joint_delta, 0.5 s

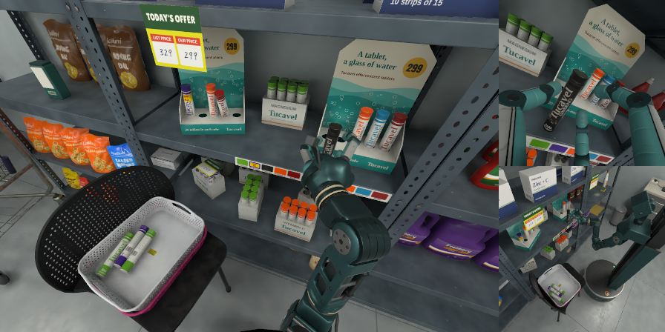R joints 29 25 143 54 -83 80, 553 -124 537, 96 -27 0, -27 -96 0, 47, tips 0 -41 152, 26 15 152, -22 13 152. Torso joints 310. Base. Head 9 43. Camera 112 13 851, 73 12 -68, 16 -99 0

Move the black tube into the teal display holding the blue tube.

R486523437492527469499t500500500i500500500m500500500
